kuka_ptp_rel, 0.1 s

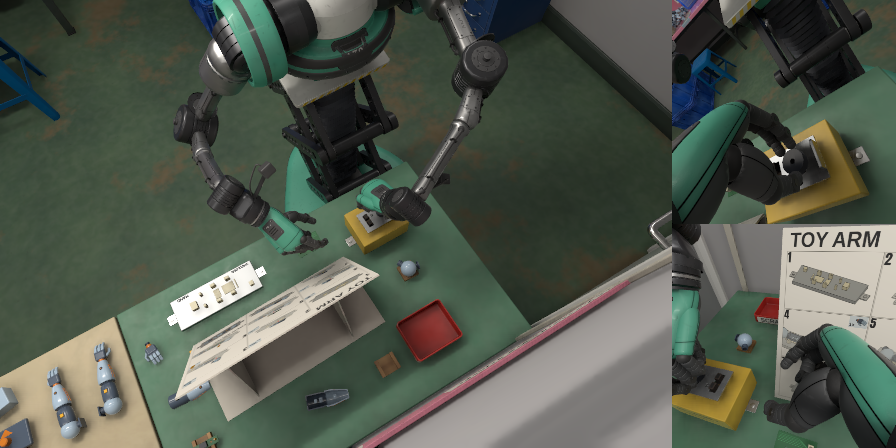R joints -11 33 28 129 74 -73 20, 404 -261 153, 1 65 -76, 100 -1 0, 26, tips 15 18 124, 15 75 125, 6 43 74, -10 40 66, -21 39 60. L joints 87 -3 -91 60 115 -97 -111, 407 -95 103, 0 0 -100, 99 10 0, 25, tips 15 -24 124, 24 -64 125, 7 -63 126, -9 -40 66, -21 -39 60. Torso joints 227. Base. Camera 789 -367 1070, -38 15 -91, 49 87 -6

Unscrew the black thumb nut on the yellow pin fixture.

R: GRIP(25.6)
L: PTP_REL {A1 -0.05, A2 4.51, A3 -0.12, A4 5.46, A5 0.98, A6 7.21, A7 9.74}
L: GRIP(21.3)
L: SET_index({index_x -0.5, index_y -1.1, index_z 0.1})
L: SET_middle({middle_x 0.0, middle_y 2.3, middle_z 0.1})
